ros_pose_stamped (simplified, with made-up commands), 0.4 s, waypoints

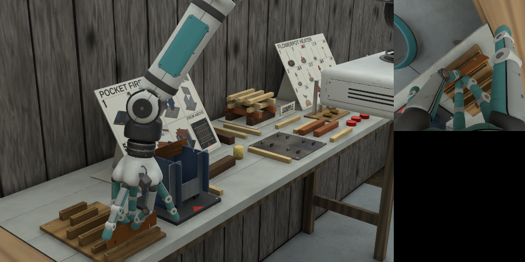R 403 534 67, -1 21 -98, 100 7 0, 1, tips 0 -7 146, 98 -32 141, 6 7 147, -6 7 147, -99 -32 140. Base. Camera -364 1114 596, 67 -67 -32, -71 -70 -1
pose: {position: {x: 0.4027, y: 0.5343, z: 0.0675}, orientation: {x: -0.679, y: -0.727, z: -0.071, w: 0.076}}
gripper: {position: 0.0013}
thumb: {thumb_x: 0.0000, thumb_y: -0.0074, thumb_z: 0.1462}
index: {index_x: 0.0979, index_y: -0.0317, index_z: 0.1413}
middle: {middle_x: 0.0064, middle_y: 0.0071, middle_z: 0.1472}
ring: {ring_x: -0.0059, ring_y: 0.0069, ring_z: 0.1469}
little: {little_x: -0.0992, little_y: -0.0321, little_z: 0.1402}
base: {forward: 0.0000, left: 0.0000, turn_left: 0.000}

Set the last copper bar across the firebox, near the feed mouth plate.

pose: {position: {x: 0.4029, y: 0.5333, z: 0.1304}, orientation: {x: -0.679, y: -0.727, z: -0.071, w: 0.076}}
gripper: {position: 0.0000}
thumb: {thumb_x: 0.0000, thumb_y: 0.0017, thumb_z: 0.1410}
index: {index_x: 0.0965, index_y: -0.0310, index_z: 0.1418}
middle: {middle_x: -0.0004, middle_y: -0.0008, middle_z: 0.1410}
ring: {ring_x: 0.0007, ring_y: -0.0006, ring_z: 0.1414}
little: {little_x: -0.0928, little_y: -0.0300, little_z: 0.1433}
base: {forward: 0.0000, left: -0.0001, turn_left: 0.000}
